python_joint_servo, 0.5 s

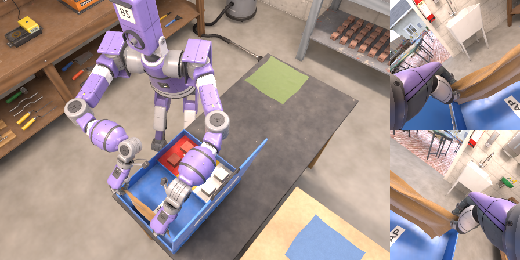R joints 111 15 -88 87 48 -97 100, 592 -25 160, 0 0 -100, 86 -51 0, 0, tips 16 43 122, 24 55 125, 6 54 124, -10 43 56. L joints 114 30 -91 53 95 -51 -10, 710 175 161, 0 0 -100, -86 51 0, 0, tips 16 -41 123, 23 -54 125, 6 -54 124, -10 -43 56. Torso joints 422. Base. Camera 973 424 1300, -53 -16 -83, -21 98 -6
right.servo_j([1.946, 0.267, -1.540, 1.515, 0.842, -1.701, 1.738])
right.gripper.move(0.000)
right.move_thumb(0.016, 0.043, 0.122)
right.move_index(0.024, 0.055, 0.125)
right.move_middle(0.006, 0.054, 0.124)
right.move_ring(-0.010, 0.043, 0.056)
left.servo_j([1.992, 0.527, -1.581, 0.921, 1.664, -0.884, -0.177])
left.gripper.move(0.000)
left.move_thumb(0.016, -0.041, 0.123)
left.move_index(0.023, -0.054, 0.125)
left.move_middle(0.006, -0.054, 0.124)
left.move_ring(-0.010, -0.043, 0.056)
torso.move(0.422)
base.move(0.000, 0.000, 0.000)

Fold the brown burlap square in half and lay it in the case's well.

right.servo_j([1.837, 0.233, -1.600, 1.602, 0.764, -1.719, 1.885])
right.move_thumb(0.017, 0.047, 0.120)
right.move_index(0.023, 0.051, 0.123)
right.move_middle(0.006, 0.050, 0.122)
left.servo_j([1.906, 0.698, -1.636, 1.175, 1.574, -0.750, -0.066])
left.move_thumb(0.016, -0.048, 0.120)
left.move_index(0.023, -0.050, 0.123)
left.move_middle(0.006, -0.051, 0.123)
torso.move(0.423)
